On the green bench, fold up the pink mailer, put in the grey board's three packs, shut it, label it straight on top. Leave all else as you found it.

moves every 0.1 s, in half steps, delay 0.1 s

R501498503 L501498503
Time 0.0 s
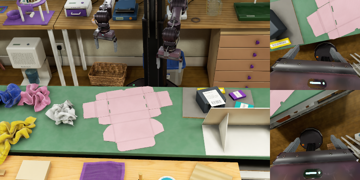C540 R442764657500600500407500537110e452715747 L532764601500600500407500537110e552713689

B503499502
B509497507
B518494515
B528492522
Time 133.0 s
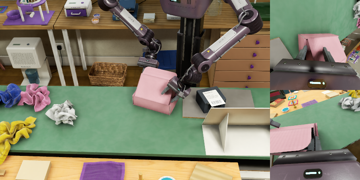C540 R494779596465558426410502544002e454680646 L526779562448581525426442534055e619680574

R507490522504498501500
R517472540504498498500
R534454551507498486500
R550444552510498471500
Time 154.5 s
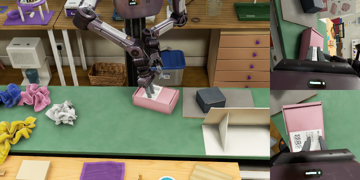C540 R506784572522596486456497410030e429676594 L526775595515557419477423441013e564742709

R502492511 L554490502520518513500
R503486514 L546490504517516511500e594460507
R504484519 L540490505514516512500e582458511
R511492534 L536490504515514510500e546468521
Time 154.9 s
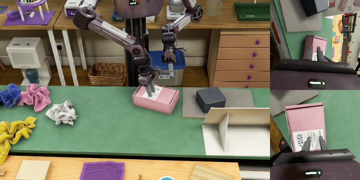C540 R507782574522597486456497410030e429676594 L536773595501567426476429434013e580736710

R517498540 L531492504513512509500e512484522
R519502541 L526496505510510507500e492496516
R515512539 L513500506507506504500e490504508
R510516528
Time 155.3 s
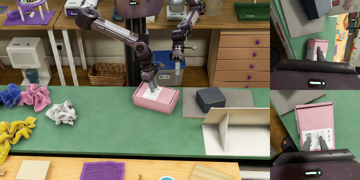C540 R511782582522597486456497410030e431676594 L543771596492574433474433430013e585731715

R503512514
R499508504
hold
hold
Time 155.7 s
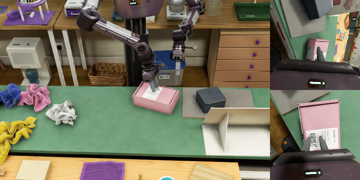C540 R512785585522597486456497410030e433678594 L543771596491574433474434430013e585731715

hold
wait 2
L499500502
L500502500
hold
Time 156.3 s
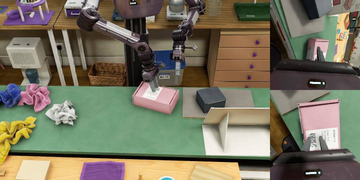C540 R512785585522597485456496410030e433678594 L543772596491574433474433430013e585731715

hold
hold
R489482505500498500540 L513490502500500500540
R477460509 L528482502500500500540
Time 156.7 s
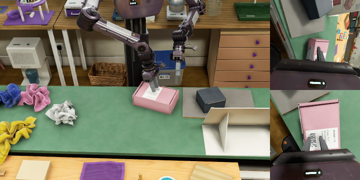C540 R511783585521597486457496410030e432677594 L545771596491574433474434430013e585731715

R453452512e447466504 L531480501500500500540
R426458518e427464509 L529482503500500500540
R411464518e416468519 L529482503500500500540
R407468518e410474527 L533482500500500500528
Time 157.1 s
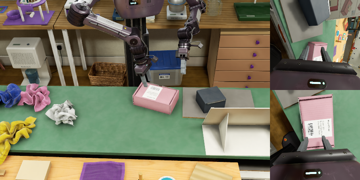C540 R497774588522596486457496410062e417670596 L552767596491574433475433430056e585730717

R406472519e408474538 L534480499
R409472519 L532482499
R425476515 L518490502
R443482513 L503496502
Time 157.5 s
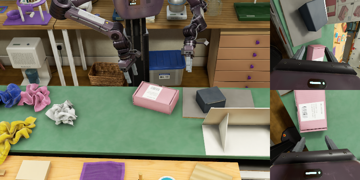C540 R478768591522596485457496410070e397665606 L558764595491574433475433430069e587730716

R468490508
R491496503
L502500501
hold
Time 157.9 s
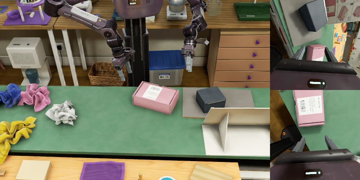C540 R474767592522597486457497410070e393665609 L558764595491574433475433430069e587730715

hold
hold
hold
hold
hold
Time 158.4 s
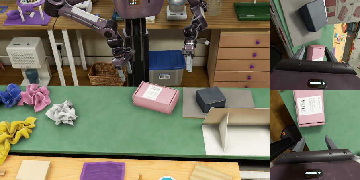C540 R474767592522597486457496410070e393665609 L558764595491574433475433430069e587730715

hold
hold
hold
hold
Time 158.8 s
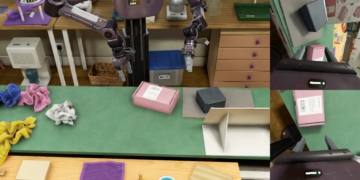C540 R474767592522597486457497410070e393665609 L558764595491574433475433430069e587730715

hold
hold
hold
hold
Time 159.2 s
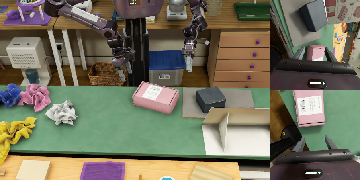C540 R474767592522597486457497410070e393665609 L558764595491574433475433430069e587730715

done
